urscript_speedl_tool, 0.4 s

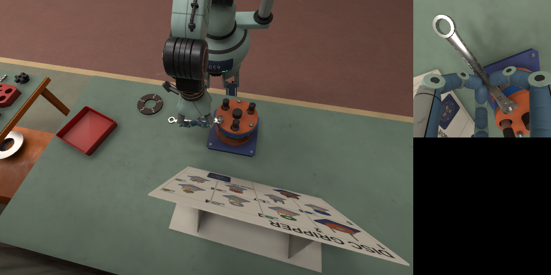R -38 507 326, 2 100 6, 90 -4 44, 8, tips 0 -9 133, 17 9 133, -7 2 133. Base. Camera 614, -2 88 48, 100 2 0

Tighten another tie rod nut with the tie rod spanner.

speedl(in_tool([-0.016, -0.005, -0.001, 0.01, 0.01, -0.22]), a=5)
rq_move(255)
set_thumb([0.000, 0.000, 0.000])
set_index([0.000, 0.000, 0.000])
set_middle([0.000, 0.000, 0.000])
set_base([-0.001, 0.000, -0.001])
